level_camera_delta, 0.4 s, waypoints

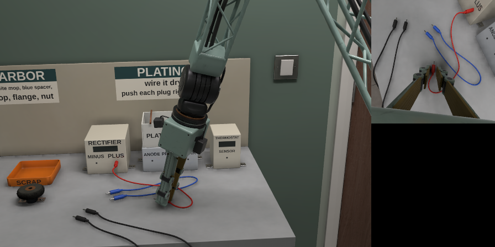R -67 556 1040, -28 95 13, 43 0 91, 24. Base. Camera 584, -1 32 95, 100 2 0

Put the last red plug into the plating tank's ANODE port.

R500502499500499500490 B500500500
